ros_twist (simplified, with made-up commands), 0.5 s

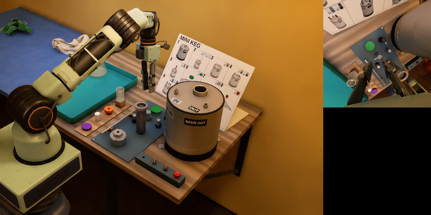R 617 50 935, -17 -18 -97, -28 -93 22, 34. Base. Camera -428 -765 1813, 65 46 -60, 60 -79 5

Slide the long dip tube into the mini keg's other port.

twist: {linear: {x: 0.033, y: 0.073, z: -0.111}, angular: {x: 0.39, y: 0.29, z: 0.42}}
gripper: {position: 0.034}
cmd_vel: {linear: {x: 0.000, y: 0.000}, angular: {z: 0.000}}
